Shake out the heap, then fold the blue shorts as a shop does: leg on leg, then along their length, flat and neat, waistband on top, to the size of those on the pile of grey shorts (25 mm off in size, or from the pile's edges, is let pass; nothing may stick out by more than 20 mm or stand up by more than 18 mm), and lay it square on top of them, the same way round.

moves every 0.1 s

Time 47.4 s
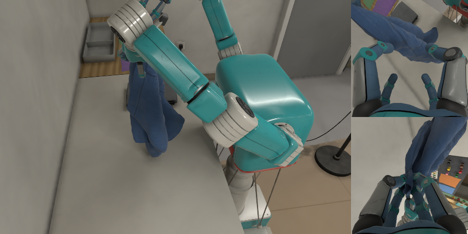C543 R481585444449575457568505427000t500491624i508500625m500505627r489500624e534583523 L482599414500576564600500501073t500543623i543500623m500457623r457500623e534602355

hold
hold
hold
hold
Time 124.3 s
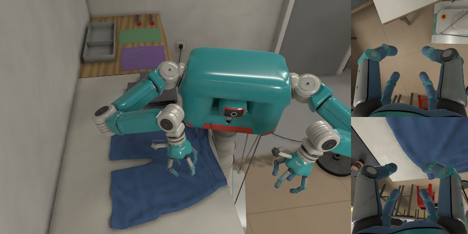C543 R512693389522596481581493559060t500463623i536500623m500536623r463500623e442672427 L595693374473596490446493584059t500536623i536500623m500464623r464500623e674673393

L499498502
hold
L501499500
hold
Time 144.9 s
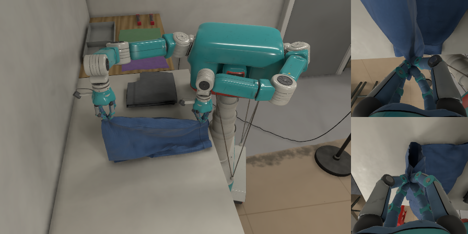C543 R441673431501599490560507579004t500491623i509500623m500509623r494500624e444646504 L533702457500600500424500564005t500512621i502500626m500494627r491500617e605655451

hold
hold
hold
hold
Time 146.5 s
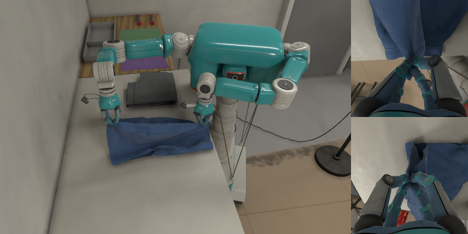C543 R443686439503598481560514578004t500491623i509500623m500509623r494500624e436652519 L535709460500600500424500564005t500512621i502500626m500494627r491500617e607660450

R497511525494500499500 L501505510
R497511525494500499500 L501505510
R496512524495500499500 L500506511
R496513523495500499500 L500506511
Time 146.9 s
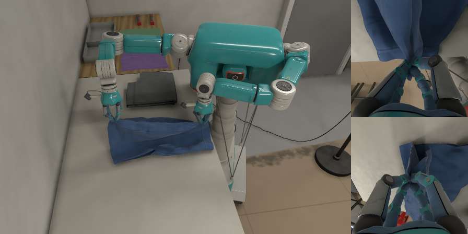C543 R442691449504596473561520577004t500491623i509500623m500509623r494500624e433650535 L535712464500600500424500564005t500512621i502500626m500494627r491500617e606661451

R497514522495500499500 L500506510
R497514522495500499500 L500506510
R496514522495500499500 L501506511
R496514521495500499500 L501506510
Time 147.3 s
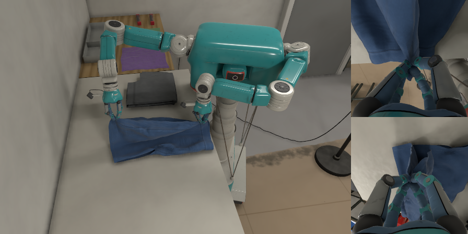C543 R440698458505594465561525575004t500491623i509500623m500509623r494500624e433643549 L535715469500600500424500565005t500512621i502500626m500494627r491500617e605663451

R496514521495500500500 L500506510
R496514521495500500500 L500506510
R496515521495500499500 L500506510
R496515521495499499500 L500507509
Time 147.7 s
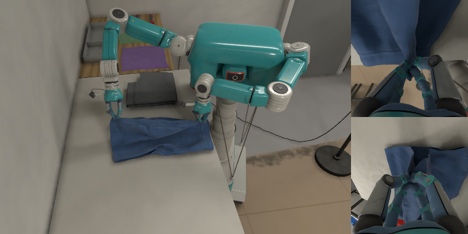C543 R439705467505591459561530573004t500491623i509500623m500509623r494500624e437633558 L535718473500600500424500564005t500512621i502500626m500494627r491500617e604665452

R496515520495499499500 L500507509
R496515519495500499500 L500506509e497510503
R497514518496500500500 L500506509e497509503
R497515518497500500500 L500506509
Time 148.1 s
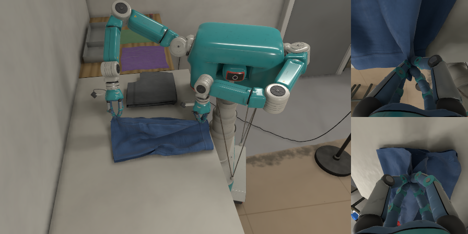C543 R437712475507588453561534571004t500491623i509500623m500509623r494500624e441627562 L535722476500600500424500564005t500512621i502500626m500494627r491500617e603668453

R497515517497500499500 L500506508
R497516516497500499500 L500506508
R497515515497500500500 L500506507
R498514515497500500500 L500506507
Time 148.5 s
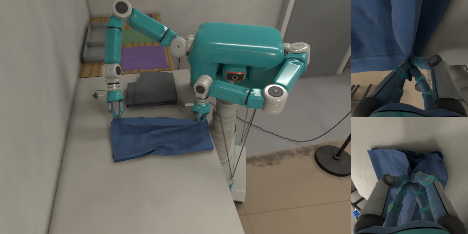C543 R436719482507586449562537570004t500491623i509500623m500509623r494500624e441626564 L535725479500600500424500565005t500512621i502500626m500494627r491500617e602670454

R498514514497500500500 L500506507
R498514513497500500500 L499505507
R498514512497500499500 L499505507
R499512511m500462464 L500505506
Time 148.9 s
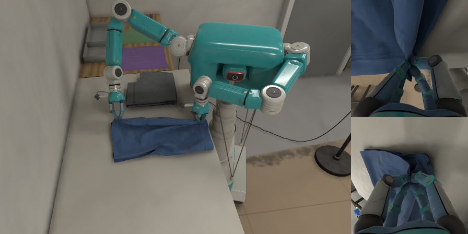C543 R435725487508583445562539568004t500491623i509500623m500509623r494500624e441628566 L535728482500600500424500565005t500512621i502500626m500494627r491500617e601671455

R499507507499500500500
hold
hold
hold
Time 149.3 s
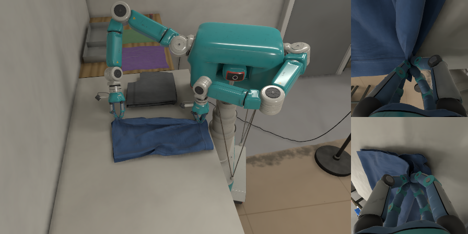C543 R435727489508583444562540567004t500491623i509500623m500509623r494500624e440629566 L535729483500600500424500565005t500512621i502500626m500494627r491500617e601672455

L500499501
R500499502 L500500501
R500500503 L500501502
R501501504 L499501503
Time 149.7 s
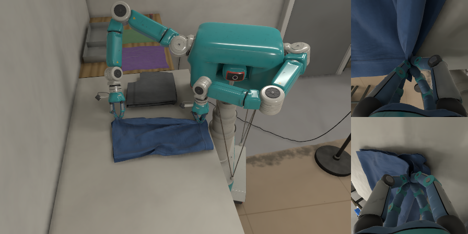C543 R435728489508583444562540567004t500491623i509500623m500509623r494500624e441629567 L535729483500600500424500565005t500512621i502500626m500494627r491500617e601672456

R501502505 L499501504
R501502506 L499501504
R501501505 L499501504
R501501503 L499501503
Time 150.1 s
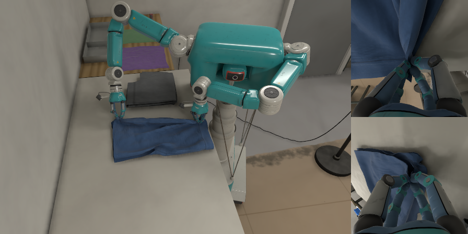C543 R435729491508583444562540567004t500491623i509500623m500509623r494500624e441630567 L534730484500600500424500564005t500512621i502500626m500494627r491500617e600673456

L500500502
hold
hold
hold
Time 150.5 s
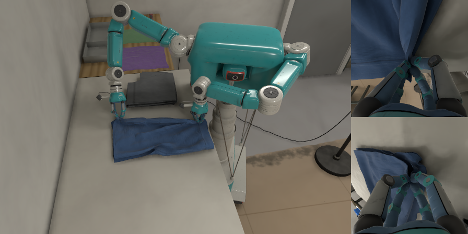C543 R435729491508583444562540567004t500491623i509500623m500509623r494500624e441630567 L534730485500600500424500565005t500512621i502500626m500494627r491500617e600673456

R500499501r536500462 Li457500459m500545457
Rt500520485i469500475m500471475r528500474 Lt500483488i466500471m500536470r516500489
Rt500501496i493500493m500494493r504500492 Lt500499497i489500488m500511488r499500500
Rt500485500i514500499m500514499r483500499 Lt500512502i516500497m500483498r485500506
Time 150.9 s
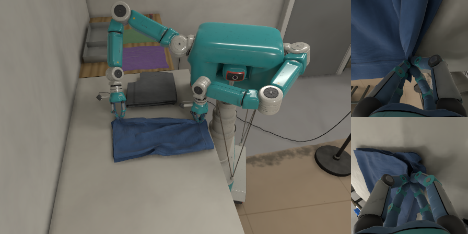C543 R435729491508583444562540567005t500491622i510500623m500509623r494500623e441630567 L534730485500600500424500565006t500513621i502500626m500493627r491500617e600673456

Rt500482501i518500500m500518500r478500500 Lt500515502i526500497m500476498r482500506
Rt500482502i520500502m500520502r477500502 Lt500515503i529500497m500478497r480500506
Rt500492501i511500502m500511502r488500502 Lt500507501i519500500m500488498r491500502
Rt500498500i503500501m500504501r496500501 Lt500501501i507500501m500497499r497500501
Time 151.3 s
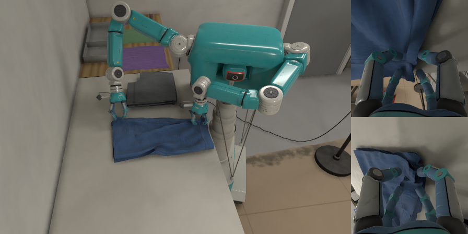C543 R435729491508583444562540567042t500472623i527500623m500527623r473500623e441630567 L534730485500600500424500565042t500528623i527500622m500473623r472500623e600673456

Rt500501500 Lt500499500i501500501m500501500r501500500
Rm500499500r501500500 Lt500493498i491500498m500510498r510500497
Lt500487494i482500493m500519493r519500492
Lt500487495i483500494r518500493
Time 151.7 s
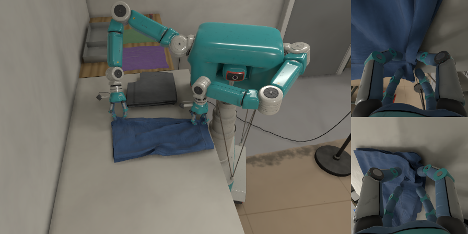C543 R435729491508583444562540567041t500473623i527500624m500527623r473500623e441630567 L534730485500600500424500565028t500522621i521500621m500480621r480500621e600673456

Lt500494498i492500497m500508497r508500497
Lt500500502i501500502m500499502r499500502
Lt500503502i505500503m500496503r495500503
Lt500503502i505500503m500496503r495500503
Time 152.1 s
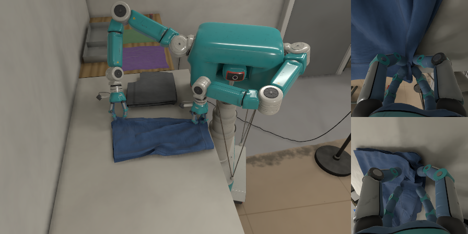C543 R435729491508583444562540567041t500473623i527500624m500527623r473500623e441630567 L534730485500600500424500565017t500517621i515500619m500486620r487500619e600673456

Li503500502r497500502
Li503500502m500497502r497500502
Lt500501501m500497501
Lt500501501i502500501r498500501
Lt500505501i506500501m500494501r494500501
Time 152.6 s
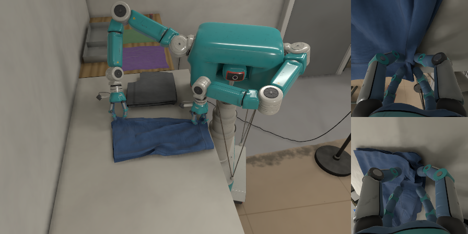C543 R435729491508583444562540567041t500473623i527500624m500527623r473500623e441630567 L534730485500600500424500565024t500519622i519500622m500482622r482500622e600673456

Lt500514502i515500502m500485502r485500502
Lt500521501i521500501m500478501r477500501
Lt500519500i519500500m500479500r479500500
Lr486500500
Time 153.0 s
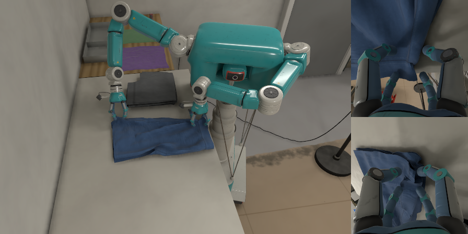C543 R435729491508583444562540567041t500473623i527500624m500527623r473500623e441630567 L534730485500600500424500565065t500540623i539500623m500461623r461500623e600673456

Lm500493500
Li503500500
hold
hold
R500495507t500494500i506500500m500506500r494500500 L500493500
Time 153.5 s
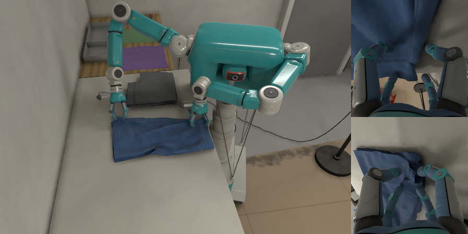C543 R435729492508583444562540568041t500473623i527500624m500527623r473500623e441630567 L534730485500600500424500565073t500543623i543500623m500457623r457500623e600673456

R499491513t500490500i510500500m500510500r491500500 L500488500
R499488515m500509500 L500485501
R498488515t500495500 L500484501
R499486512502500500500 L500483500
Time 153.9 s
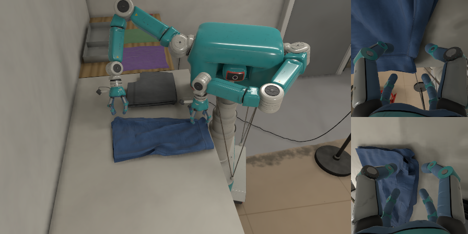C543 R434725498507583444562540568059t500464623i536500624m500536623r464500624e444627573 L534724485500600500424500565073t500543623i543500623m500457623r457500623e600670456

R501483509505500501500 L501483499
R503481507508500501500 L501482497
R504480506509500501500 L501482496
R504479505509500501500 L500482496
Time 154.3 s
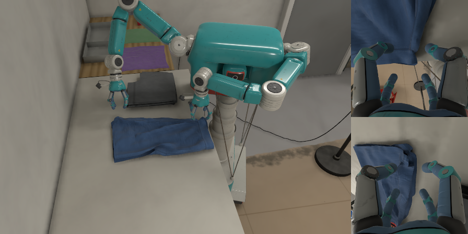C543 R436717501506589454561533572060t500463623i537500624m500536623r464500624e449619573 L534717483500600500424500564073t500543623i543500623m500457623r457500623e600666455

R506478505509500501500e513483498 L501483497
R506479504509500501500 L501483497
R506480504508500501500 L501484496
R506481503507500501500 L501486495
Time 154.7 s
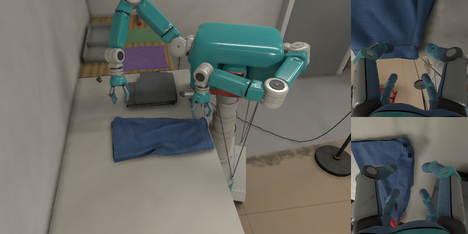C543 R438709503505594466561524575060t500463623i537500624m500537623r464500624e455611572 L534710482500600500424500565073t500543623i543500623m500457623r457500623e601662454

R505482502506500501500 L501487496
R503489502504500501500 L500492499
R501495501
hold
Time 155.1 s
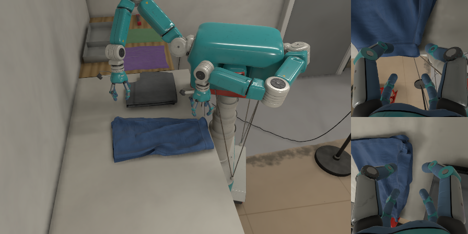C543 R439705503504596471561521577060t500463623i537500624m500537623r464500624e458608572 L534708481500600500424500564073t500543623i543500623m500457623r457500623e601660454

R500499500
hold
B500500506
B500500517
B500500532
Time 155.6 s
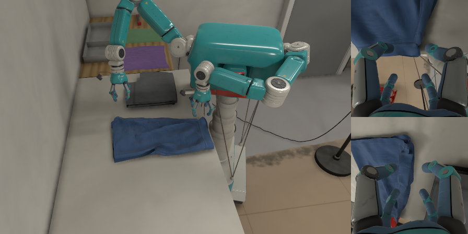C543 R440705501504595471560521577060t500463623i537500624m500537623r464500624e457608569 L535708480500600500422500563073t500543623i543500623m500457623r457500623e602660454

R501498500 L501498500 B500501544
L501499499 B500502554
B500503563
R500499499 B500504570
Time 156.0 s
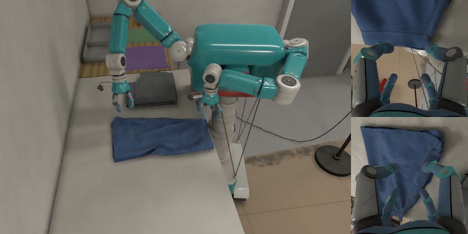C543 R447705481508595471548521585060t500463623i537500624m500537623r464500624e453608551 L544708474500600500414500551073t500543623i543500623m500457623r457500623e614660458

L500499500500499500500 B500506575
R501499499500499500500 B500507578
B499509579
L501499500 B499511576
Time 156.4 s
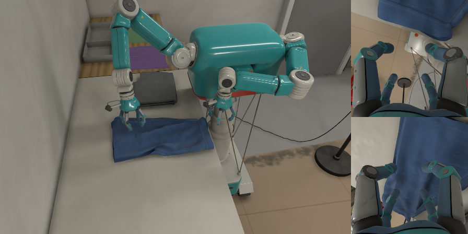C543 R462705452515595474527521594060t500463623i537500624m500537623r464500623e453608523 L558708468500600500405500530073t500543623i543500623m500457623r457500623e630660467

B500514573
B500516567
B500517558
B500519549
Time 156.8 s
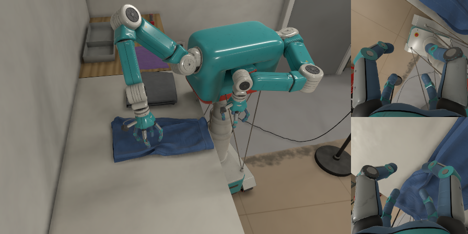C543 R481705430520595478508521597060t500463623i537500624m500537623r464500623e458608497 L573708464500600500401500511073t500543623i543500623m500457623r457500623e643660478

R499499501 B501521538
B501522528
R499499501500501500500 L499499500 B502523517
B506524510
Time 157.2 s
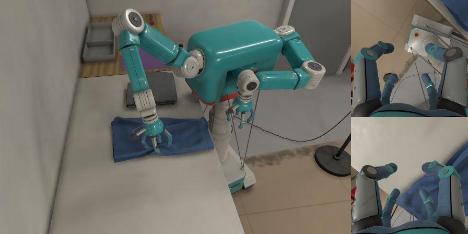C543 R489705423521596479501521598060t500463623i537500624m500537623r464500623e461608489 L578708464500600500400500503073t500543623i543500623m500457623r457500623e647660483

B515525505
L502499499500501500500 B528524491
R500500498 L501500498 B539522478
B548521477
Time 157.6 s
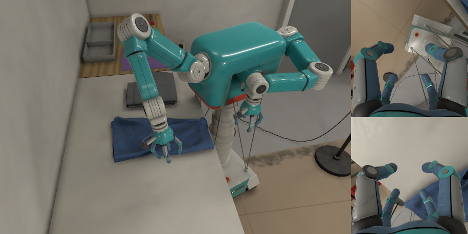C543 R499705411522596480497521598060t500463623i537500624m500537623r464500623e468608475 L586708456500600500400500500073t500543623i543500623m500457623r457500623e654660479

B557520477
B564519477
B568518477
B570517477
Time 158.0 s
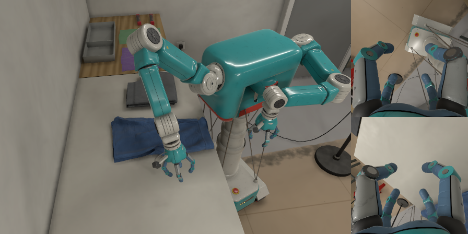C543 R511705390522596480497521598060t500463623i537500624m500537623r464500623e481608454 L598708434500600500400500500073t500543623i543500623m500457623r457500623e666660457

L499498501 B570516477
B568515477
B563514477
B556513477
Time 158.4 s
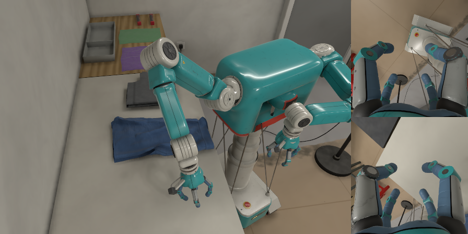C543 R524706366522596480497521598060t500463623i537500624m500537623r464500623e494608430 L611708411500600500400500500073t500543623i543500623m500457623r457500623e679660434

B547512477
B536512477
B525512477
B513512476
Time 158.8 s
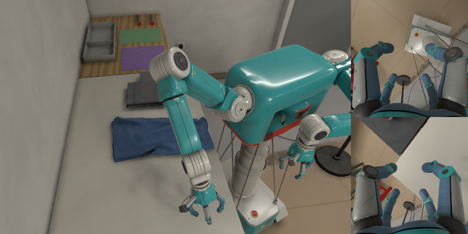C543 R531706354522596480497521598060t500463623i537500624m500537623r464500623e500608418 L618708399500600500400500500073t500543623i543500623m500457623r457500623e686660422

B506512474
B504510485
B504509486
L502500497 B503509479
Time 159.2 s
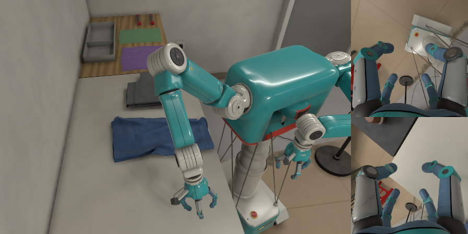C543 R525705359521596479503521598060t500463623i537500624m500537623r464500623e498608425 L614708399500600500400500506073t500543623i543500623m500457623r457500623e683660417

B503509473
R498498503 B503508470
L499499501 B503507464
B503506458
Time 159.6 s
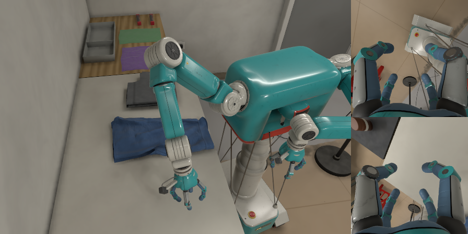C543 R515705368519596477511521597060t500463623i537500624m500537623r464500623e495608435 L608708399500600500401500514073t500543623i543500623m500457623r457500623e679660412

B502506451
B502504447
R499499501 B502503444
B502502439
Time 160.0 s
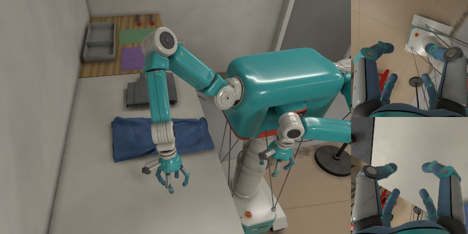C543 R502705383515595475525521594060t500463623i537500624m500537623r464500623e491608453 L598708401500600500404500528073t500543623i543500623m500457623r457500623e670660403

B502501433
B502499430
L499499500 B502497427
R500499501 B502495423
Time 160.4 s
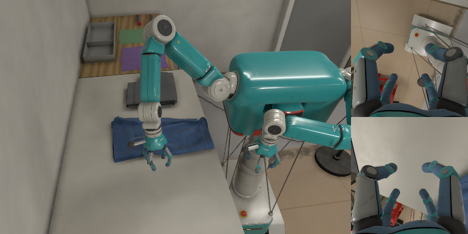C543 R487705407510595472543521588060t500463623i537500624m500537623r464500623e491608478 L585708406500600500412500547073t500543623i543500623m500457623r457500623e656660394

B501494421
L500499500 B501491420
B501489418
R499499500 B501487418
